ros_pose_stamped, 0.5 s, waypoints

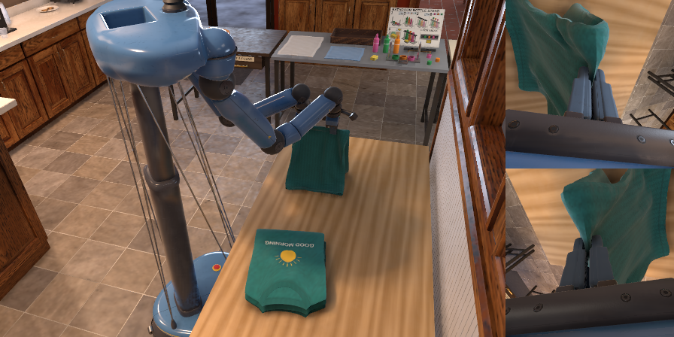R 642 -46 1088, 27 29 -92, -62 -67 -40, 8. L 548 42 1088, 27 29 -92, 62 67 40, 6. Base. Camera -279 -1371 2034, 30 75 -58, 92 -40 -4
right_pose: {position: {x: 0.6425, y: -0.0463, z: 1.0881}, orientation: {x: -0.912, y: 0.357, z: -0.075, w: 0.188}}
right_gripper: {position: 0.0083}
left_pose: {position: {x: 0.5477, y: 0.0415, z: 1.0881}, orientation: {x: 0.358, y: 0.911, z: 0.191, w: 0.075}}
left_gripper: {position: 0.0062}
base: {forward: 0.0000, left: 0.0000, turn_left: 0.000}

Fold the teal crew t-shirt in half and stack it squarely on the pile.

right_pose: {position: {x: 0.6610, y: -0.0253, z: 1.1413}, orientation: {x: -0.887, y: 0.348, z: -0.111, w: 0.283}}
right_gripper: {position: 0.0078}
left_pose: {position: {x: 0.5665, y: 0.0620, z: 1.1415}, orientation: {x: 0.349, y: 0.887, z: 0.282, w: 0.111}}
left_gripper: {position: 0.0075}
base: {forward: 0.0000, left: 0.0001, turn_left: 0.000}
